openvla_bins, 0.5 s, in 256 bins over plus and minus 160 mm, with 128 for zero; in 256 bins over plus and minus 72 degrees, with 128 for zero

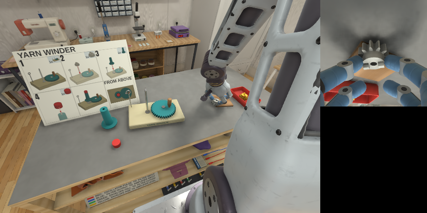R 286 -45 635, 43 37 82, -61 -55 57, 25, tips 18 -20 147, 18 21 147, -18 20 146, -18 -18 147. Camera 451, 0 -72 -69

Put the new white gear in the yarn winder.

128 127 127 128 128 128 14 128 135 124 128 116 123 128 116 123 128 140 123
